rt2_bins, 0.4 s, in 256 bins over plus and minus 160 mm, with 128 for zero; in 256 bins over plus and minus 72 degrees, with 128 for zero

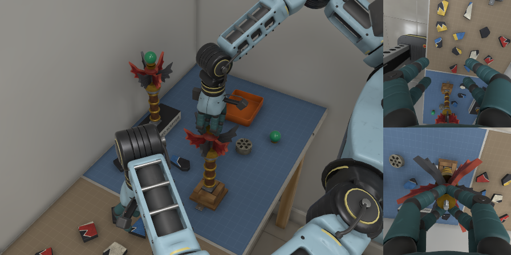R 463 -52 289, 0 0 -100, -14 99 0, 0, tips 19 -8 131, 19 6 131, -19 8 131, -19 -9 131. L 402 330 370, 0 0 -100, 99 15 0, 56, tips 18 36 131, 19 -36 131, -19 -36 131, -19 36 131. Base. Camera 75 723 1107, 37 -63 -68, -87 -50 0

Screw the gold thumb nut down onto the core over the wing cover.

0 128 128 128 128 128 123 255 128 128 128 128 128 128 128 128 128 128 128 128 128 128 128 128 128 128 127 128 128 128 128 128 128 128 128 128 128 128 128 128 128 128
